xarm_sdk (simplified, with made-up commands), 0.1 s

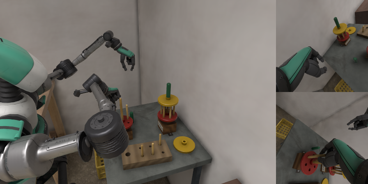R 458 88 192, 31 -16 -94, 45 89 0, 0, tips 15 37 124, 16 58 126, 7 44 71, -10 40 63, -21 39 57. L 617 284 306, 0 0 -100, -89 46 0, 9, tips 15 -29 124, 16 -64 126, 7 -43 74, -10 -40 66, -21 -39 60. Base. Camera 296 -659 687, 32 81 -48, 92 -39 -4
right.set_servo_cartesian([457.6, 87.6, 192.5, -179.9, 20.2, 153.4])
right.set_gripper_position(0)
right.move_thumb(15.2, 36.5, 124.3)
right.move_index(16.3, 57.9, 125.8)
right.move_middle(6.5, 43.8, 70.9)
right.move_ring(-9.6, 40.4, 62.8)
right.move_little(-20.9, 39.4, 56.7)
left.set_servo_cartesian([617.2, 283.8, 305.6, -179.9, 0.0, -117.5])
left.set_gripper_position(81)
left.move_thumb(15.0, -29.3, 124.4)
left.move_index(15.5, -63.7, 125.7)
left.move_middle(6.6, -43.3, 73.8)
left.move_ring(-9.7, -40.4, 65.8)
left.move_little(-21.5, -38.8, 59.6)
base.move(0.0, 0.0, 0.0)

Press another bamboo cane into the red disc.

right.set_servo_cartesian([462.6, 89.3, 187.0, -179.9, 20.1, 153.4])
right.set_gripper_position(3)
right.move_thumb(14.9, 39.6, 123.2)
right.move_index(15.9, 54.5, 124.1)
right.move_middle(6.5, 43.8, 70.8)
right.move_ring(-9.6, 40.5, 62.6)
right.move_little(-20.6, 39.4, 56.6)
left.set_servo_cartesian([617.5, 283.8, 305.4, -179.9, -0.1, -117.5])
left.move_thumb(15.1, -29.3, 124.7)
left.move_index(15.4, -64.0, 125.7)
left.move_middle(6.5, -43.2, 73.8)
left.move_little(-21.3, -38.8, 59.7)
base.move(-0.1, 0.1, 0.0)
